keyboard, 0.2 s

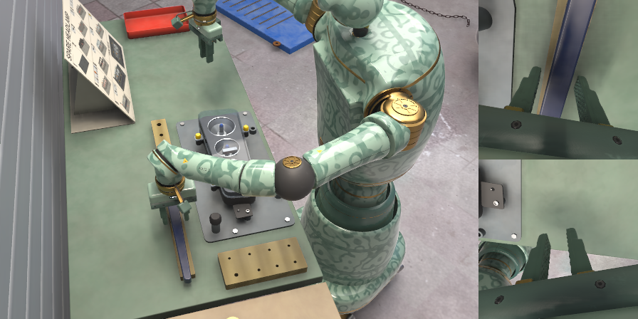R -95 910 1313, 0 100 0, -59 0 81, 22. L -158 1051 811, 0 100 0, -97 0 -24, 44. Base. Camera 1083, 0 72 69, 100 0 0

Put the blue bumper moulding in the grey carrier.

L> x40
